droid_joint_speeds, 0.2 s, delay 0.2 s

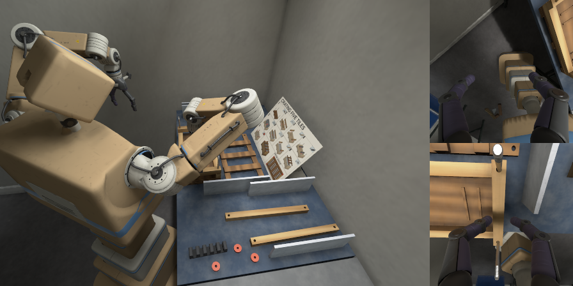R joints 121 34 -120 130 -65 11 -29, 308 -241 128, -1 -1 -100, -86 -52 1, 32, tips 0 -25 146, 0 24 147. L joints 141 19 -121 99 -72 44 -106, 386 203 291, 0 0 -100, 0 -100 0, 100, tips 0 59 146, 0 -58 147. Torso joints 483. Base. Camera -223 -523 821, 69 27 -68, 39 -92 2

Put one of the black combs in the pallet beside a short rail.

[0.00, -0.01, 0.00, -0.01, 0.00, 0.00, 0.00, 0.74, 0.000, 0.000, 0.000, 0.000, 0.000, 0.000, 0.00, 0.00, 0.00, 0.00, 0.00, 0.00, -0.01, 0.21, 0.000, 0.000, 0.000, 0.000, 0.000, 0.000, 0.000, -0.083, 0.029, -0.46]
